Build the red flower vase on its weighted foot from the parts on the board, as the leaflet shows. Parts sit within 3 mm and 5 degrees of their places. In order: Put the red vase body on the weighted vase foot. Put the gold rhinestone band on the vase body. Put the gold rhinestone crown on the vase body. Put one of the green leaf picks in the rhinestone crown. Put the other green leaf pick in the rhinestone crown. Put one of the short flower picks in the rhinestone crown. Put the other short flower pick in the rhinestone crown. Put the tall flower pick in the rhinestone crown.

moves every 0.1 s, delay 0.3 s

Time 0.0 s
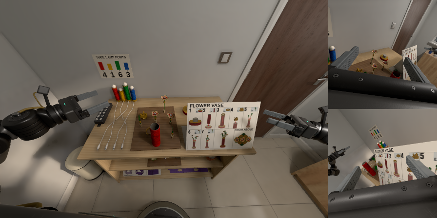C543 R614588334420507560559533574110e655584226 L436569341570507571571494430110e359607258 E505543

hold
R500498500 L500498500
R500493500e500493500 L500493500e500493500
R500486500e500485500 L500486500e500486500
R500478500e500478500 L500478500e500478500
R500473499e500475500 L500473500e498473501
R500468500e501473500 L500469500e497469503
R500472500e501474500 L500471500e498472502
R500475500e500476500 L500475500e500475501
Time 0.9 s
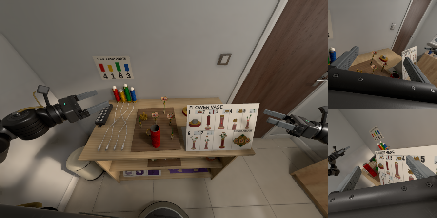C543 R614588334420507560559533574110e656584226 L436569342570507571571494430110e359606258 E505543

R500477500e500476500 L500476500e501477499
R500475500e500475500 L500475499e500476499
R500475500e500475500 L499475499e500476499
R500476500e500476500 L499477500e500477499
R499477500e500477500 L500477500e500477500
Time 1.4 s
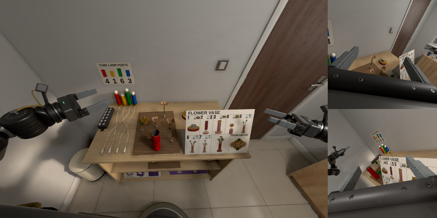C543 R614587334420507560559533574110e656582226 L437567342570507571571494430110e358604259 E505543

R500477500e500477500 L500477500e500477500
R500478500e500477500 L500478500e501478500
R500478499e500477500 L500479500e501479499
R500481499e499478500 L500481500e503481498
R500488500e499484500 L500487500e503487497
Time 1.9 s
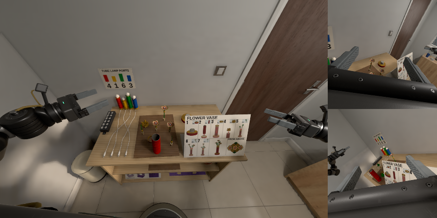C543 R614587334420507560559533574110e656583226 L436567341570507571571494430110e358605259 E505543

R500495500
hold
hold
hold
hold
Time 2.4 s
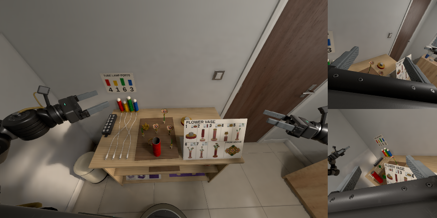C543 R614589334420507560559533574110e655584226 L436569342570507571571494430110e359607258 E505543

E501500
E515499
E542497
L500500500 E574495
E595493
E595493
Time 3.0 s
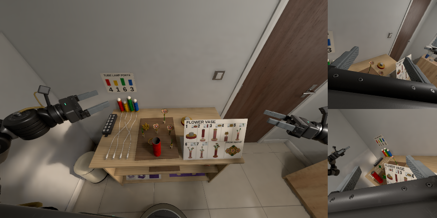C543 R615589333421507561559533573110e655584224 L438569342571507570570494429110e359607259 E506543

E571495
hold
hold
hold
hold
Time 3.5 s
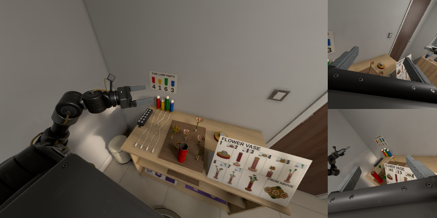C541 R645589283449507586582533546110e643585167 L484570357592507539539494408110e380607309 E527542

hold
hold
L500501500500500500461
L503506500500500501500
L507514500499501503500
L514526499498501505500
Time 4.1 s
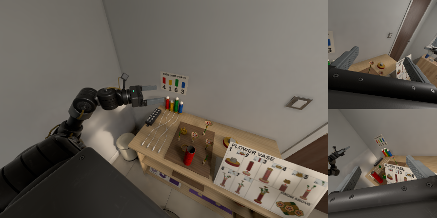C541 R650589268457507590586533538110e636585153 L496570358595507530530494405110e389607320 E533541

L519538498498502507500
L524548496497502510500
L526552493497501512500
L527554490496501513500
R500500500 L526553486497501513500
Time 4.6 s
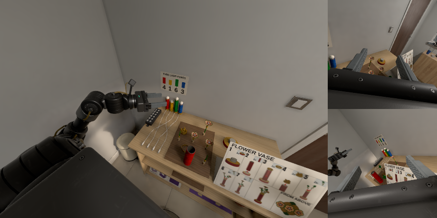C541 R650589268457507590586533538110e636585153 L502581358595514528529494404071e392610320 E533541

L525552482497500513500
L524552479497500514500
L523551476496499515500
L522549474497499515500
L521548471497499514500e535517502
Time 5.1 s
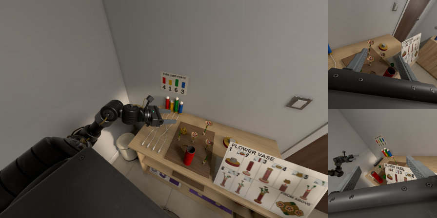C541 R650589268457507590586533538110e636585153 L514606352590535526529495404071e402617322 E533541

L520548469497499514500e533514503
L518547469497498513500e529511503
L516545470498498512500e524506505
L513539473498498510500e520506503
L510531478499499508500e518507499
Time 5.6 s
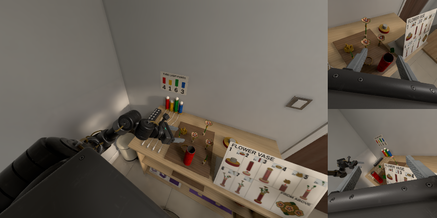C541 R650589268457507590586533538110e636585153 L524629339579555525531497405071e417625324 E533541

L506522484499499506500e514507495
L504515489499500504500e510507494
Le505503497
L501504498
L500501500
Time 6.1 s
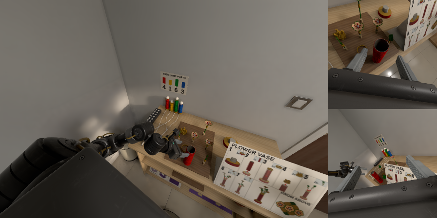C541 R650589268457507590586533538110e636585153 L529644329571566526534500406071e426629323 E533541

hold
hold
L504504503
L508511506
L515520510
L519525513500500500493
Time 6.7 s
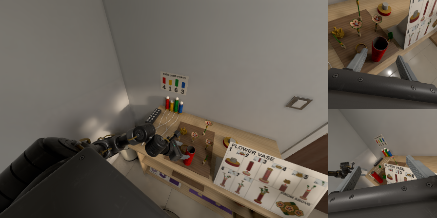C541 R650589268457507590586533538110e636585153 L530646327570567525534500406071e427630322 E533541

L521526513
L519523511
L519520508
L518518507
L515515506
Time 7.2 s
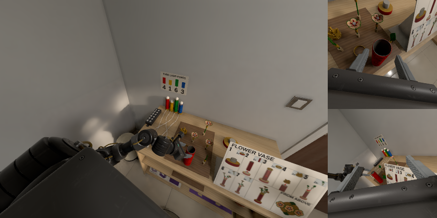C541 R650589268457507590586533538110e636585153 L537655332570567524533500406064e430637311 E533541

L510511505
L506505502
hold
hold
hold
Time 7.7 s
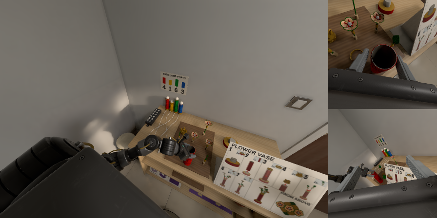C541 R650589268457507590586533538110e636585153 L544662335570567525534500406064e435641306 E533541

hold
L500500501500500500460
L500500500500500500460
L500500500500500500460
L499500500500500500490
L499500500500500500490
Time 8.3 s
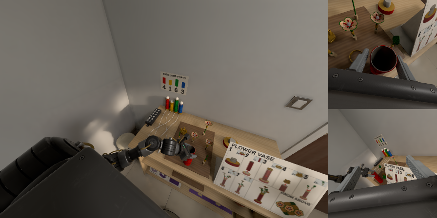C541 R650589268457507590586533538110e636585153 L545663335570567525534500406064e436641305 E533541

L499500500500500500490
L500500500
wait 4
L500493500
L500485501
L500472506
L499464512500500499500
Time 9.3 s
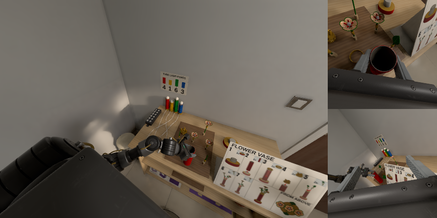C541 R650589268457507590586533538110e636585153 L545663335570567525534500406052e436641305 E533541

L497457522
L495454530500500498500
L493454539
L493457542e494453558
L491460545500500499500e487448554
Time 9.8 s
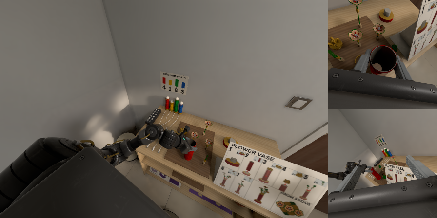C541 R650589268457507590586533538110e636585154 L545648340571566525534500406052e439636316 E533541

L490464547e485452543
L489468549e485457533
L488471551e488461526
L487477553500500501500
L487483551
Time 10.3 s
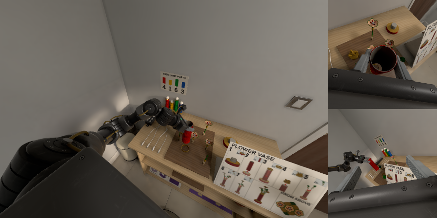C541 R650589268457507590586533538110e636585153 L541631358572565526534499406052e437615341 E533541

L487490546500500502500
L488496539500500502500
L491500528
L495501518500500501500
hold
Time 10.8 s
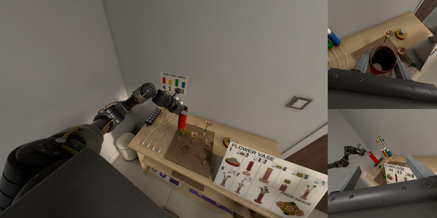C541 R650589268457507590586533538110e636585153 L535621384571566525534499406052e433601350 E533541

L499500503
hold
hold
B501500497
B503500486
B506500471
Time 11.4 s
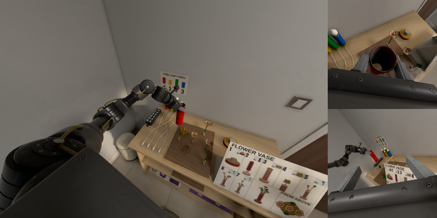C541 R650589268457507590586533538110e636585153 L533621391570567525534500406052e433598351 E533541

R502501499 L503500499 B508500456
R503501498 B511499444
L504499499 B513499433
R501500498 B515499427
B515499425
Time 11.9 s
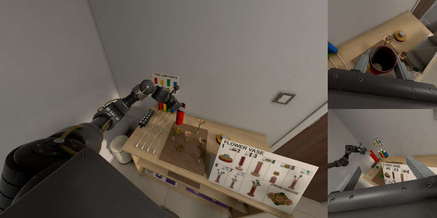C541 R650589268457507590586533538110e637585156 L534621390570567525534500406052e431598349 E533541

B515499424
B514499426
R500500499 B513499434
B511499445
B509499458
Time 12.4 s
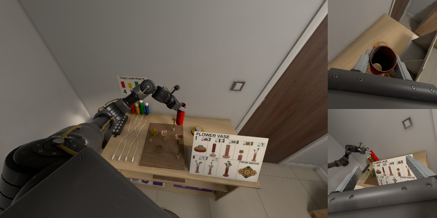C541 R650589268457507590586533538110e637585156 L534621390570567525534500406052e430598349 E533541

R498499501 L497500500 B506500472
R497499502 B503500486
R497499502 L496500500
L497499500
hold
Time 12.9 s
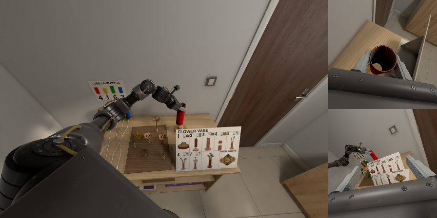C541 R650589268457507590586533538110e635585154 L533621390570567525534500406052e433598351 E533541

hold
hold
L497505496500499500500
L491511491500498500500
L482522483500495500500
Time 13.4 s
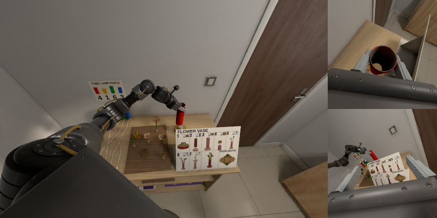C541 R650589268457507590586533538110e636585153 L533621390570567525534500406052e433598351 E533541

L476529478500493500500
L471537473500491500500
L470538473500491500500
L473535473500491500500
L479528477500492500500
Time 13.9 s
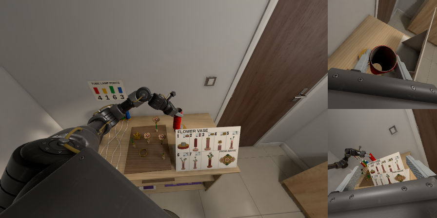C541 R650589268457507590586533538110e636585153 L527629384568567530540500408052e426603347 E533541

L486520482500494500500
L492513488500496500500
L497507494
L499503498500499500500
hold
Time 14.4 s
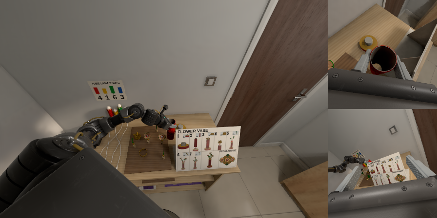C541 R650589268457507590586533538110e636585153 L516643373564567538551500414052e413612335 E533541

hold
hold
L504500505
L508500511
L515500522
L521500531
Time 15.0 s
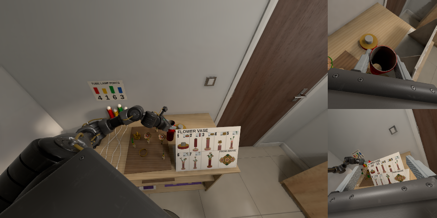C541 R650589268457507590586533538110e636585153 L516644373563567539553500415052e411613333 E533541

L527500539
L530500543
L531499545e542497516
L530499545e543494515
L529499543e542491515
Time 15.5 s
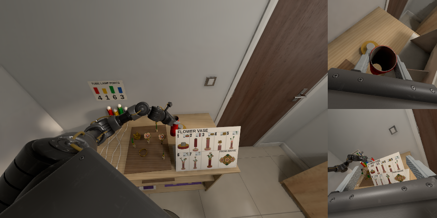C541 R650589268457507590586533538110e636585153 L523644383563567539552500415052e421613338 E533541

L527501540e539488514
L521507531e532492509
L514513522
L507515511
L502513504
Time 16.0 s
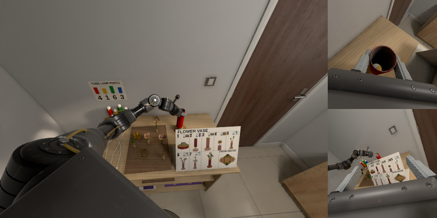C541 R650589268457507590586533538110e636585153 L537645404563567538552500415052e440610345 E533541

hold
hold
hold
hold
L500501500
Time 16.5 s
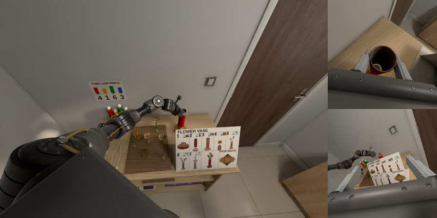C541 R650589268457507590586533538110e636585153 L541650409563567539552500415052e447609346 E533541

L500503500
L499505500
L499506500
L500506500
L500506500
L500506500
L500506500
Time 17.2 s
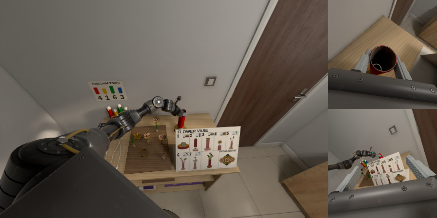C541 R650589268457507590586533538110e636585153 L541652410563567539553500415052e447610345 E533541

L500506500
L500506500
L500506500
L500506500
L500506500
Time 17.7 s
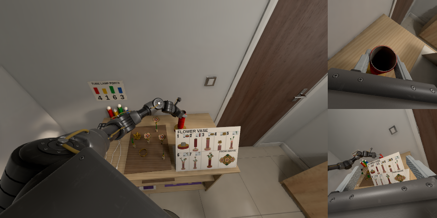C541 R650589268457507590586533538110e636585153 L541654410563567539553500415052e447611345 E533541

L500506500
L500506500
L500505500
L500504500
hold
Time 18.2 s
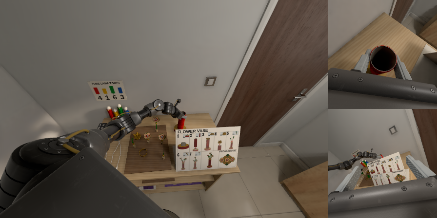C541 R650589268457507590586533538110e636585153 L541658410563567539552500415052e447612344 E533541

hold
L500501500500500500514
hold
hold
L500500500
L499499500
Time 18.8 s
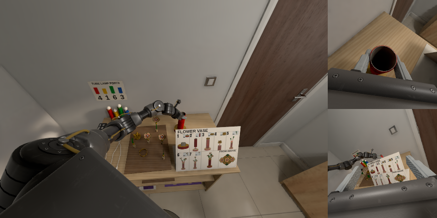C541 R650589268457507590586533538110e636585153 L541659410563567539553500415052e448612344 E533541

L496496498
L492492495
L488487492
L484483491500500500515
L483481490
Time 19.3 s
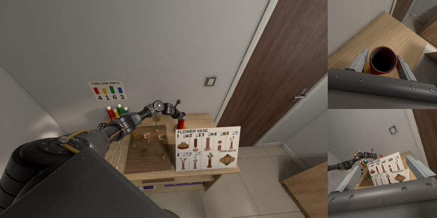C541 R650589268457507590586533538110e636585153 L541659409563567539553500415066e447612344 E533541

L483482490
L487486491
L491490495
hold
hold
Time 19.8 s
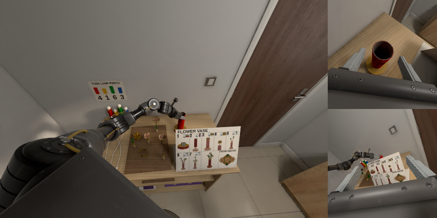C541 R650589268457507590586533538110e636585153 L534652405563567539553500415081e438611344 E533541

hold
hold
hold
L495502495500499500497
L488504490500498500500
L476508481500496500500e473512485
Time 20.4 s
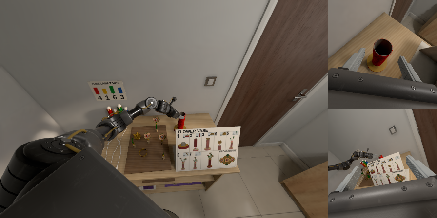C541 R650589268457507590586533538110e636585153 L532649404563567539553500415081e435611344 E533541

L467510475501495500500e463514479
L459513468501494499500
L456514464501494499500
L455513463501494499500
L456513462501494500500
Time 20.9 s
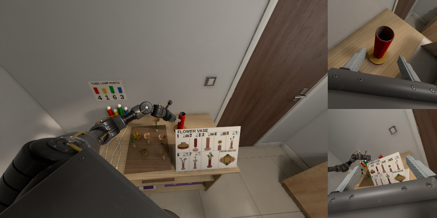C541 R650589268457507590586533538110e636585153 L522652396561567542557501418078e426614339 E533541

L456512463501494500500
L456512461501494500500
L456512461501494499500e454494461
L455512461501494499500e456492458
L455512462501494499500e459491457
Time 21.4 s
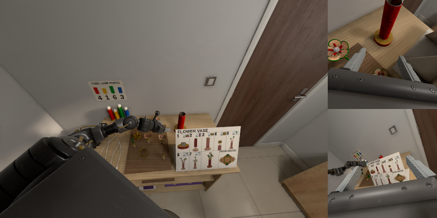C541 R650589268457507590586533538110e636585153 L504657381557566549564501423078e403615325 E533541

L455512462501494500500
L456513462501493500500
L456514462502493499500
L456516462502492499500
L456518463502491499500
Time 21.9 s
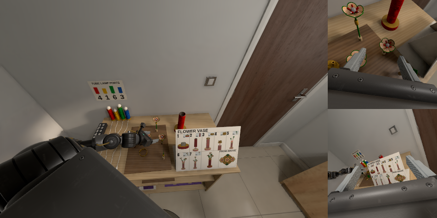C541 R650589268457507590586533538110e636585153 L481663360552565555572501431078e382611306 E533541

L458522467501490499500
L462529472501489499500
L475532486501490499500
L490533498501492499500
L500526506501495499500
